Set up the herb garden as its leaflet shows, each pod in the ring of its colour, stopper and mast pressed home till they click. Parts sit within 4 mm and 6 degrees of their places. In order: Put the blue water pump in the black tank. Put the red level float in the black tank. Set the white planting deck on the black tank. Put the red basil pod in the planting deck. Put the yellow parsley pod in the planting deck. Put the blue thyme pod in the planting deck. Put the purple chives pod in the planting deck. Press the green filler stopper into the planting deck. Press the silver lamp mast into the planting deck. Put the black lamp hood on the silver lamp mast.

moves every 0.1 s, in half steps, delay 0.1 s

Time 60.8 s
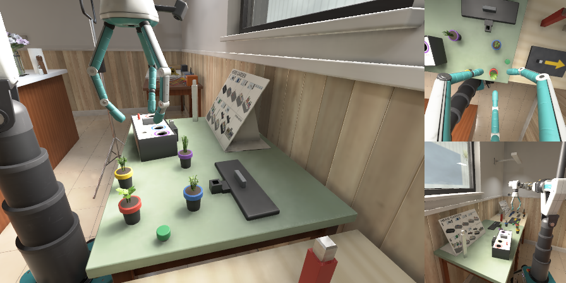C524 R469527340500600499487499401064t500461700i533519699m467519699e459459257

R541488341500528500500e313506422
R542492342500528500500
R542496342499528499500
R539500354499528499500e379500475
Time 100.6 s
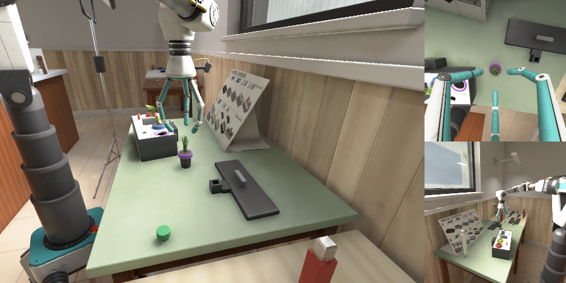C524 R478554400500600500492500400064t500461699i533519700m467519699e446461319

R499580504t500503500i497498499m502499500
R497588503t500502500m503498500
R497586500t500507499i491495498m509495498
R497570500t500501500i500500501m501500500
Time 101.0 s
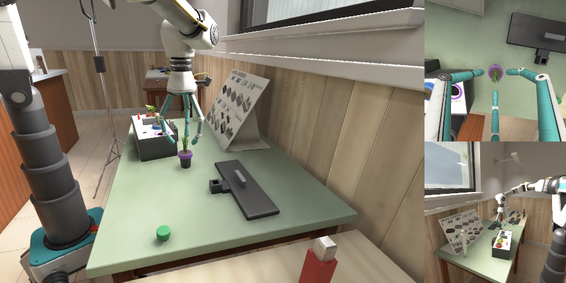C524 R478567400500600500492500400058t500464699i530518699m470518699e449462323

R496550499t500505499i494497499m506497499
R496528501t500499501i502501501m497501501
hold
hold
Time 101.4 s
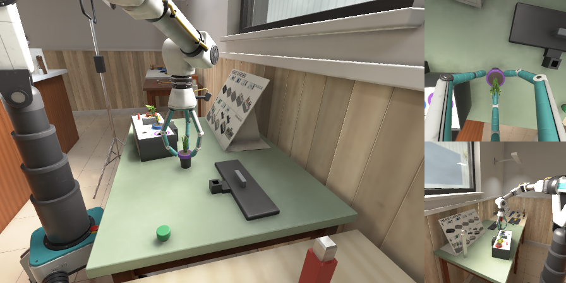C524 R478576400500600500492500400051t500467699i527516699m473516699e451463325

hold
hold
R497498500t500503500i497498500m503499500
R497500500t500506500i495497500m504498500
Rm504498500
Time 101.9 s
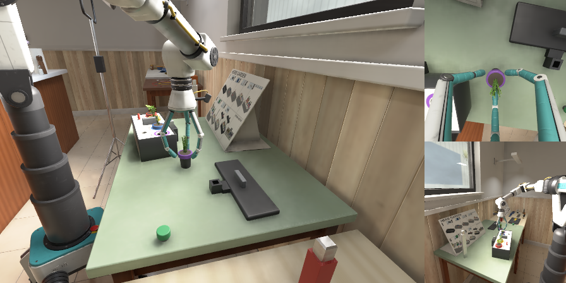C524 R478576400500600500492500400051t500468700i527516700m472516699e451463325

Rt500506500i495497500m504498500
Rt500506500i495497500m504498500
Rt500502499i498499499m502499499
Rt500506498i491495497m508495498
Rt500512496i485491495m515491495
R497486500t500515496i482489494m518489494
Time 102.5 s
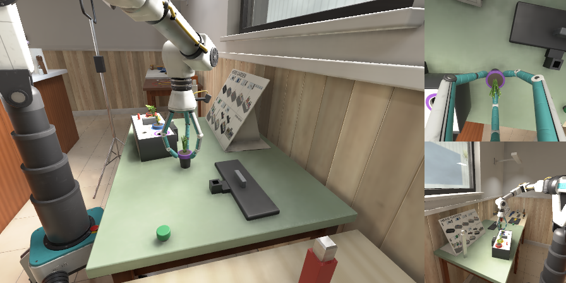C524 R478576400500600500492500400042t500473699i523514699m476514699e451463325

R496466501t500514496
R493434507499492499500i482489494m517490495
R483404514499482499500
R470386529499464499500t500513497
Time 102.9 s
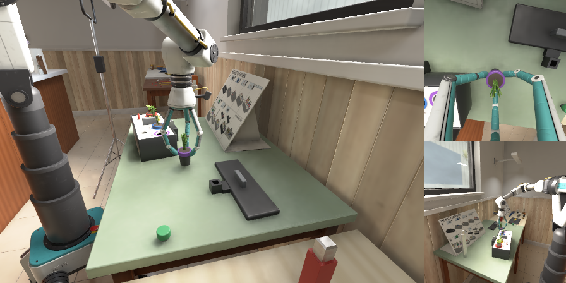C524 R478571400500600500494500400041t500474699i523514699m476514699e449462323

R451384544500442500500
R437400561500424500500
R427422571499412501500e526480530
R424446574497408500500e536480543
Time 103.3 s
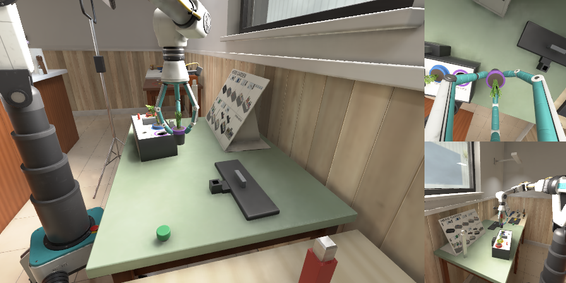C524 R471554407501600500525500403041t500474699i523514699m476514699e450459324

R424466574497408500500e537482556
R427488568499416501500e536486554
R434506558500428500500
R450518543500446500500
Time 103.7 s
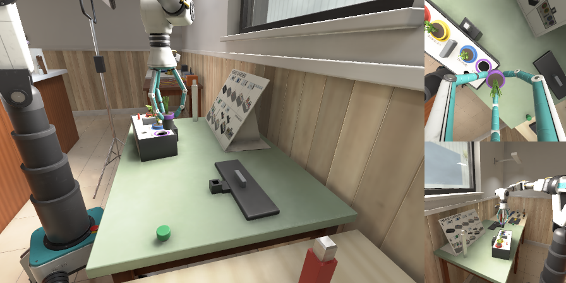C524 R461549417501600499563499423041t500474699i523514699m476514699e455457332

R464524529501464501500
R479522515
hold
R494506503
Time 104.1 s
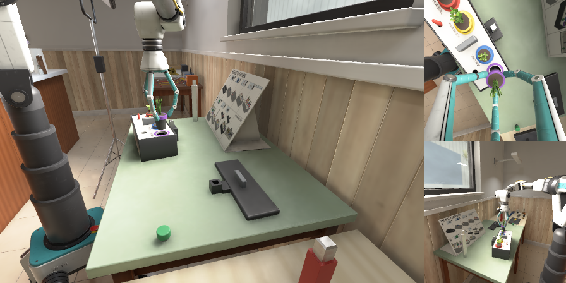C524 R454553423501600500580499441041t500474699i523514699m476514699e459457338

R497500500500498500500
hold
R497498500
Rt500512497m518491495
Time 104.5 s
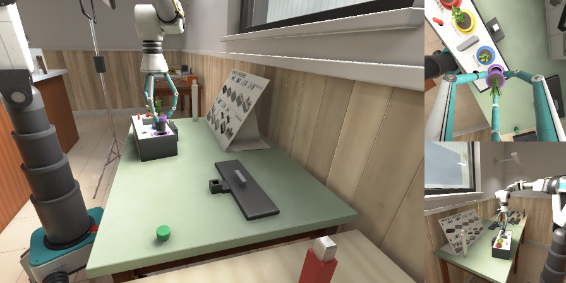C524 R454554423501600500581499442041t500474699i523514699m476514699e459457338

hold
hold
R500502500
R501506499
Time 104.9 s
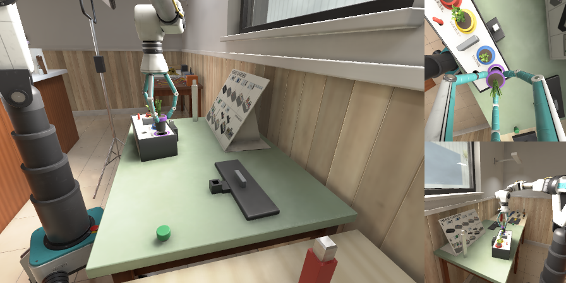C524 R454554423501600500581499442041t500474699i523514699m477515699e459457338

R501516499
R500522500
R499530501
R499534501
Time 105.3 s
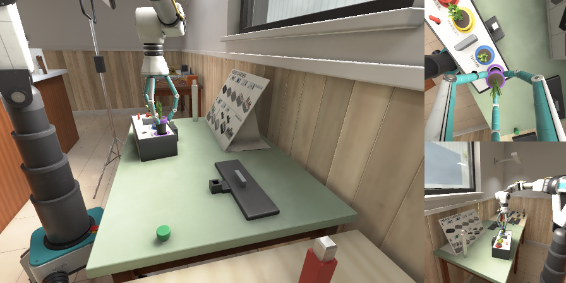C524 R455556423500600500581499442041t500474699i523514699m477515699e460458339

R496538501499500499500
R497538500
R496534501
R497526500
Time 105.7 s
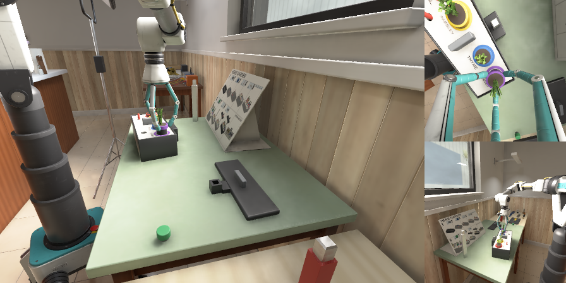C524 R455562423501600499581499442041t500474699i523514699m477515699e461460340

R497518500
R497510500i481490494m517490495
hold
hold
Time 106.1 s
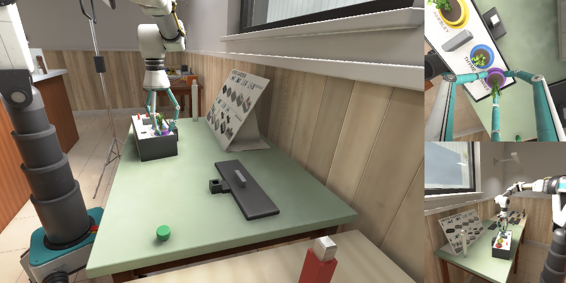C524 R455566423501600499581499442041t500474699i523514699m476514699e461461342

hold
Rt500509498i486492496m514492496
R497496500t500503499i495497499m505497499
Rt500499500i501500500m499500500
Rt500499500i501501500m499501500
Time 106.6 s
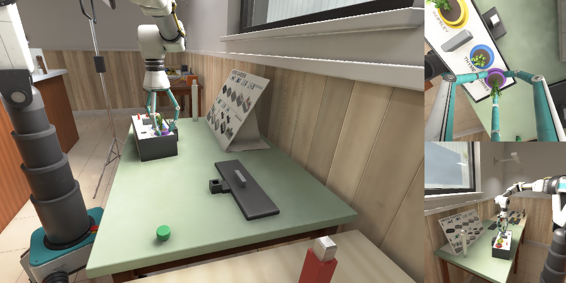C524 R455566423501600499581499442042t500473699i523514699m476514699e461461341

Rt500499500i501501500m499501500
Rt500498500i502501500m499501500
Rt500497500i502501500m498501500
Ri502501500
R496484501t500498500i502501500
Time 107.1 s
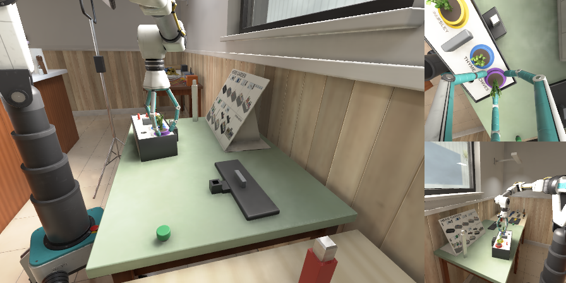C524 R455566423501600499581499442049t500470699i526516699m473516699e461461341

R496460501t500498500m499500500
R497422500t500501500i498498500m502499500e489472474
R497382497t500506499i492494498m508495498
R500360486t500499500i500499500m500499500
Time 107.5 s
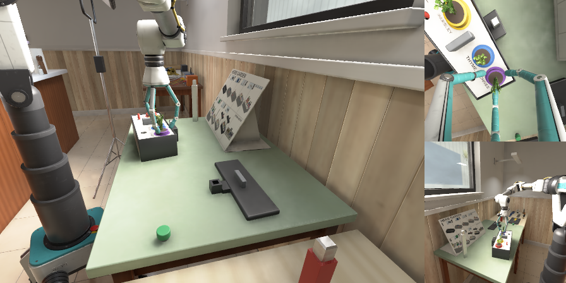C524 R455561423501600499581499442051t500468699i527516699m473516699e460460340

R501356466t500504500i494497499m506496499
R508376434t500499501i502502501m498502501
R516408396
R525444365
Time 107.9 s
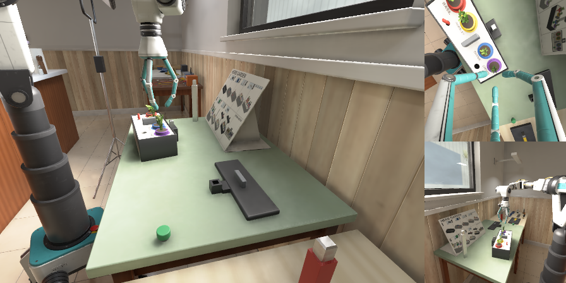C524 R456540419501600500581499442039t500472699i522513699m478513699e455455331

R530478344
R531502336i501500500m499500500
R533520335499498501500e353556389
R533534335
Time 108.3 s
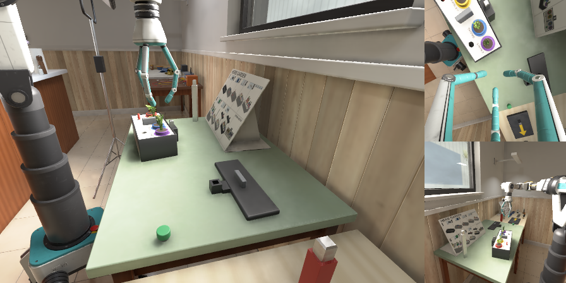C524 R461534393501600500581499442046t500470699i525515699m475515699e431462306

R535542338
R534552339e371540438
R534558339e381536451
R532566344
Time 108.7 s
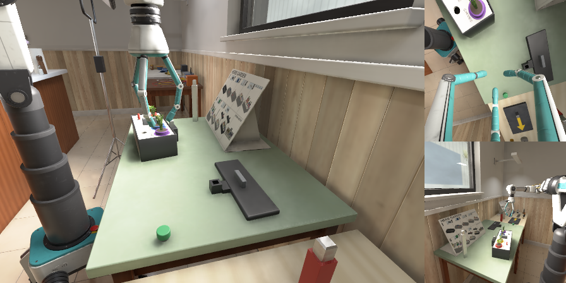C524 R466540370500600500582500443046t500470699i525515699m475515699e415468297

R532574346
R529584355500498500500e432514482
R529596363e449514488
R523606386e469516494
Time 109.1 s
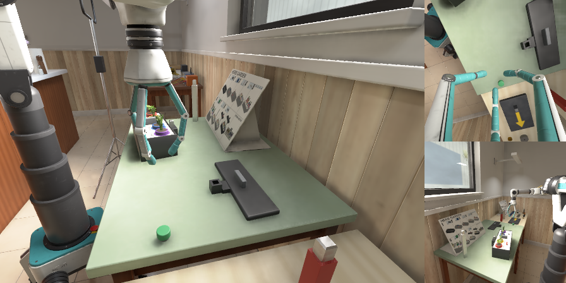C524 R471552346500600500582500443046t500470699i525515699m475515699e400471292

R517610414e492514500
R509598446e501512501
R506576472e508508503
R502550490e508508503
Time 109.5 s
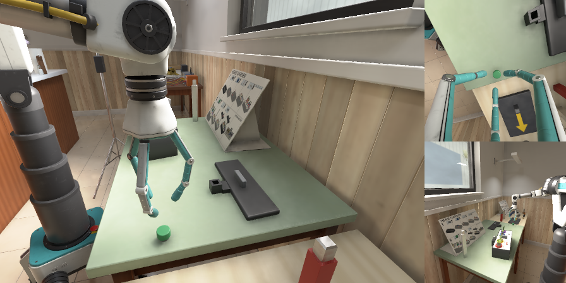C524 R475569330499600501582501443046t500470699i525515699m474515699e397473292

R500526497
hold
hold
hold
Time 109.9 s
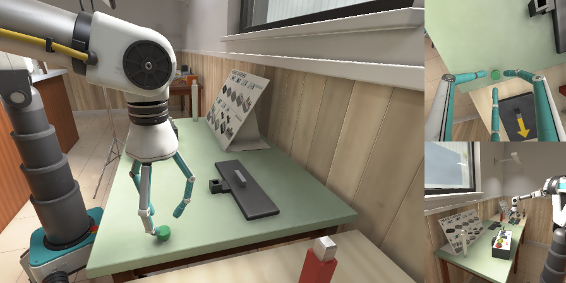C524 R475575328500600500582500443046t500470699i525515699m474515699e398474292

hold
hold
hold
R499498504
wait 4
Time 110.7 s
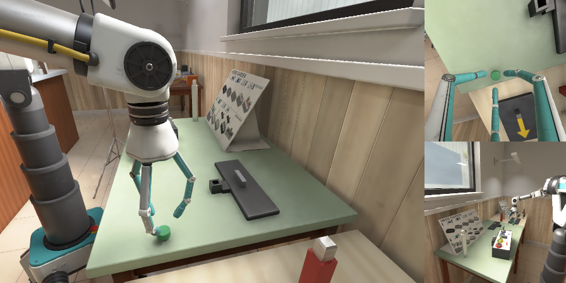C524 R475576328500600500582500443046t500470699i525515699m474515699e398474292

R499514501
R499532499t500505499i494497499m506497499
R499542499t500502500i498499500m501499500
R499540499t500502500i497499500m502499500
R499526501t500507499i492495498m508495498
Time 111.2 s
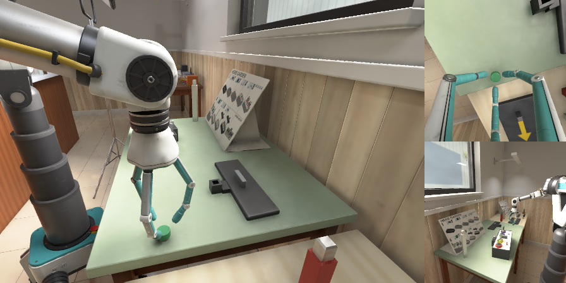C524 R475580328500600500582500443039t500474699i522513699m478513699e399474293

R499514501t500501500i498499500m502499500
Rt500506498i493496498m507496498
Rt500497501i505503502m496502502
hold
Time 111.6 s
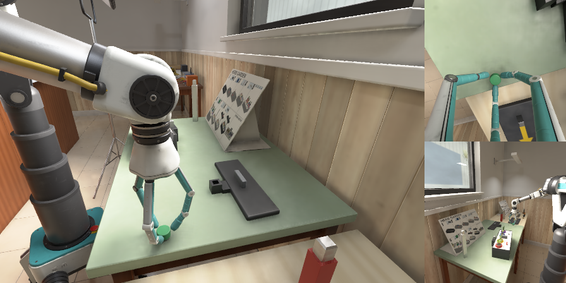C524 R476583328500600500582500443029t500477698i517510698m482510698e401474293

Ri505503501
Rt500504500i495497500m504498500
R496500501t500505500i495497500
Rt500505500i496497500m505497500
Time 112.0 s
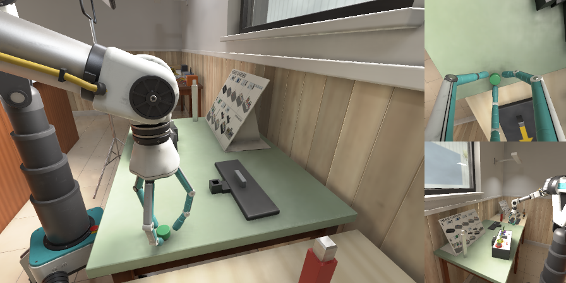C524 R476583328500600500582500443034t500476699i520512700m480512700e401474293

Rt500505500i495497500m504497500
R499498501t500505500m505497500
Rt500505498i493496497m507496497
Rt500517493i477487490m523487490
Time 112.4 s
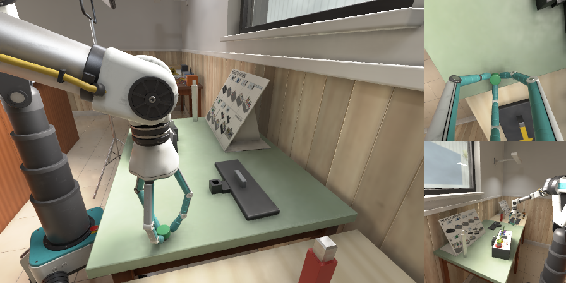C524 R475584328500600500582500443024t500482700i516509700m484509700e401474293

Rt500529487i463479480m537479480
R499494501t500533486i459476477m542476477e499510501
R497474503t500531487m541475476
R494448508t500529488
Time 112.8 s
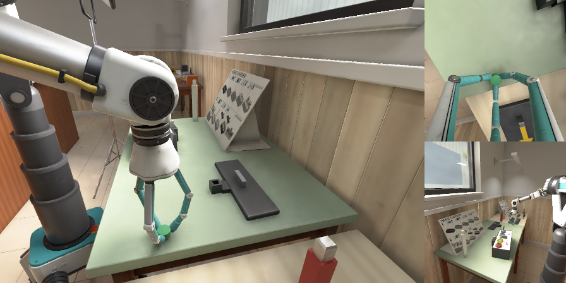C524 R475583328500600500582500443020t500485698i514509699m486509699e401474293

R483416528i459476477e476494493
R468394553499500499500e472490491
R452390585e476492493
R440398608499502499500e492490497
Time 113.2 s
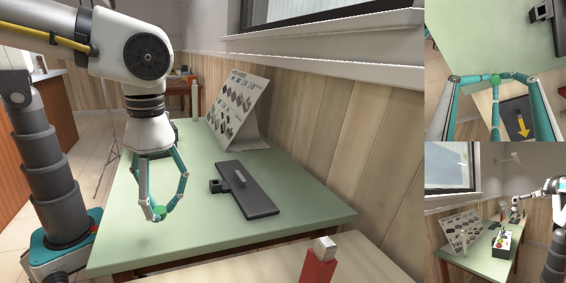C524 R473571333501600500582500443020t500484698i515508699m486509699e397474292

R433414626e510492502
R430428635e528494506
R430440643500500500500e551490512
R430448646499500499500e572486520
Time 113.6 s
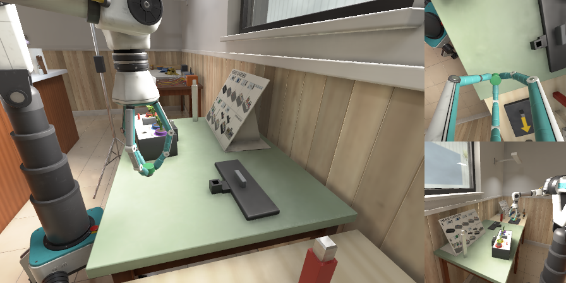C524 R463558352502600500582498443020t500484698i515508699m486509699e397472292

R431456650e593480527
R431462653i458477477e614476540
R434468656500502500500e636468557
R435474657
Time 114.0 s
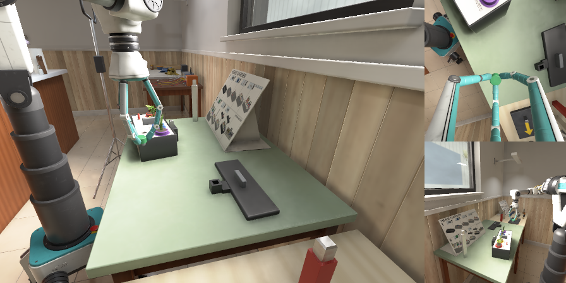C524 R451550379503600499582497443020t500485698i514509699m486509699e417468298

R438484657
R442492659
R445506659500500500500e666438663
R451522656e651448682
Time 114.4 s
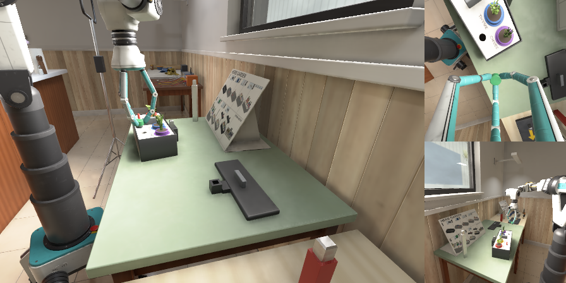C524 R443549403503600498581496442020t500485698i514509699m486509699e446459319

R462540634e617466670
R473556604
R483558566
R489550535
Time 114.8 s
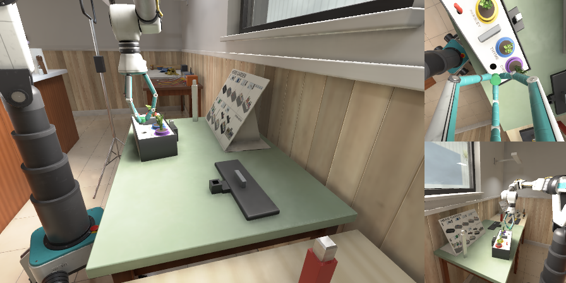C524 R439555421503600497582496442020t500485698i514509699m486509699e461454341

R494532514t500529489i458478477m541474476
hold
R496504501501500499500
hold
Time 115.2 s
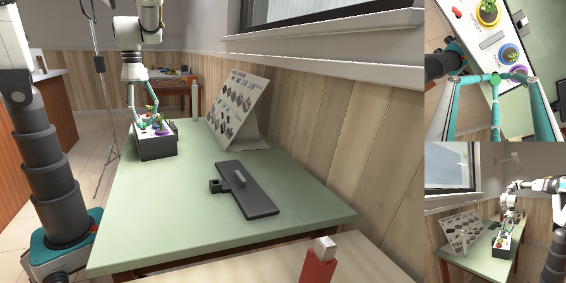C524 R438561424503600498582496442020t500485698i514509699m486509699e464456348

hold
hold
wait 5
R497500500
R497504500
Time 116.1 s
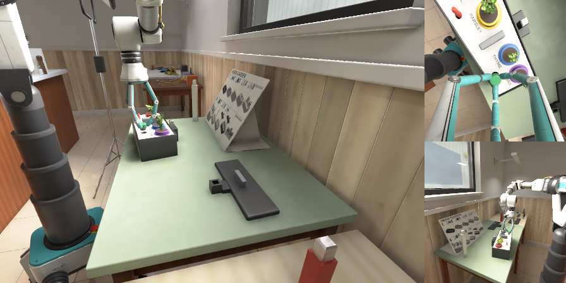C524 R438561424504600498581496442020t500485698i514509699m486509699e464456348

R497508500t500528489i458477476m542475476
R497512500
R497514500
R497514500
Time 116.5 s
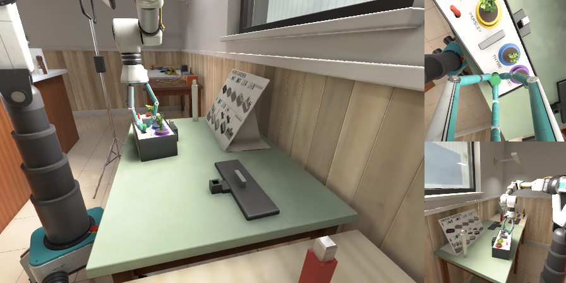C524 R438562424504600498581496442020t500484698i514509699m486509699e464457348

R497514500
R497512500
R496512501
R496514501
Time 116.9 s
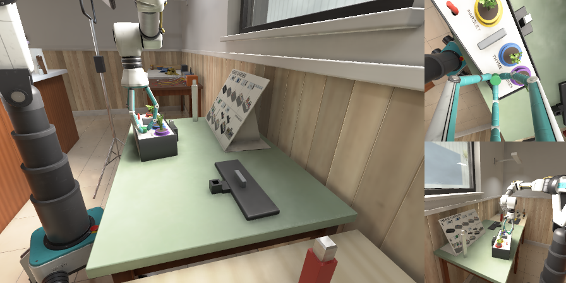C524 R438565424504600498581496442020t500484698i514509699m486509699e464458349

R496514501
R497514500
R497516500
R497518500
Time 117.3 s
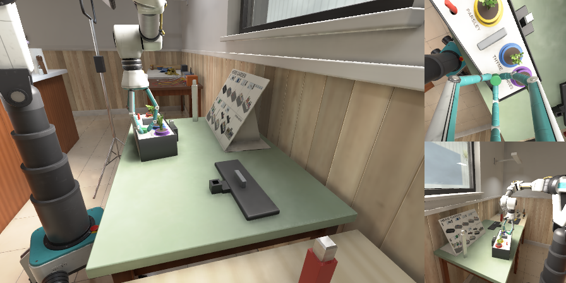C524 R438566424504600498581496442020t500485698i514509698m486509699e465459350

R497518500t500530487i460476478m541476477
hold
hold
hold
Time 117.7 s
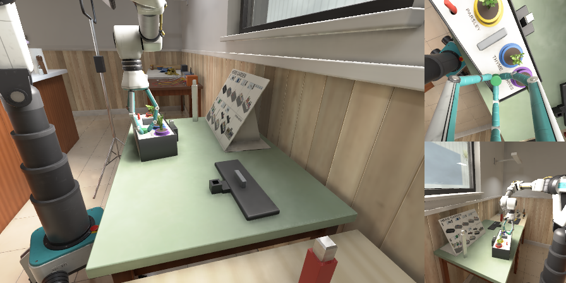C524 R438566424504600498581496442020t500486697i514510698m486510698e465459350

R499506499t500515495i479487492m522487492
R497496500t500500501i500500501m500500501
R497496500t500499500m499500500
Rt500499500i501500500m499500500
Rt500499499i501500499m499500499
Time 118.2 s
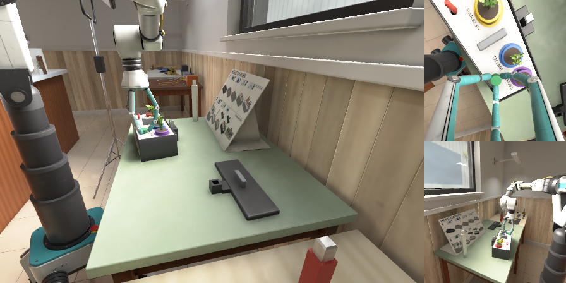C524 R438566424504600498581496442024t500483698i516511700m484511699e465459350

Rt500498499i502501499m498501499
Rm498501500
R497496500t500499500
R497484500t500498501i502501500m498501500
R499460501t500497502m498500500
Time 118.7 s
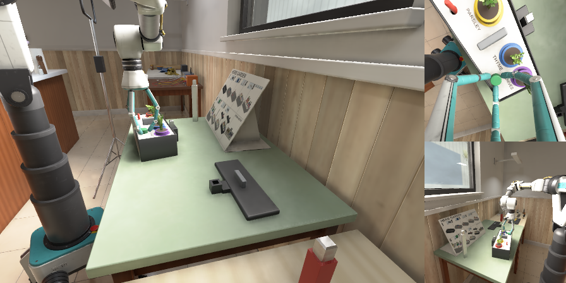C524 R438566424504600498581496442029t500481697i518512699m482512699e465459349

R500426508t500491502i507503501m493503501
R504390518t500488502i509504501m491504501e490454481
R515370541500502500500t500491501e497442503
R527364568i504502500e507436530
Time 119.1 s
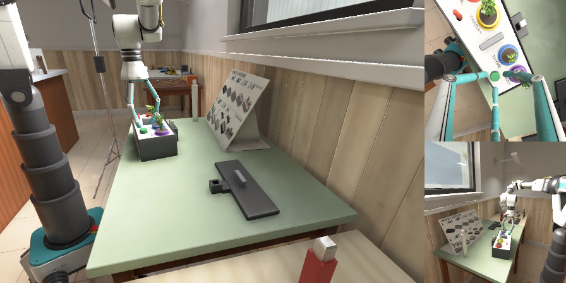C524 R438557425504600498581496442045t500471699i525515700m475515700e464455347

R538376597500504500500t500499500e516442563
R547394618500504500500e521450585
R553414635501506501500e521454605
R558432644501506501500
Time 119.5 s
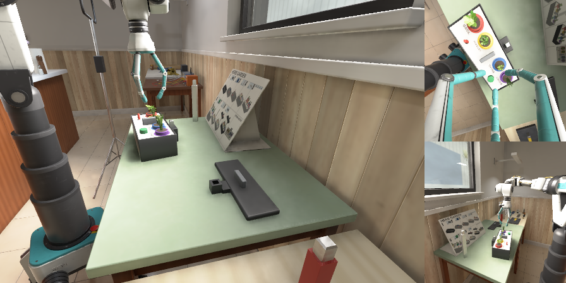C524 R445536440504600498580496440053t500467700i529517700m472516700e467444361

R561444650501506501500
R561456652501506501500
R561464655501508501500
R561472655503508500500
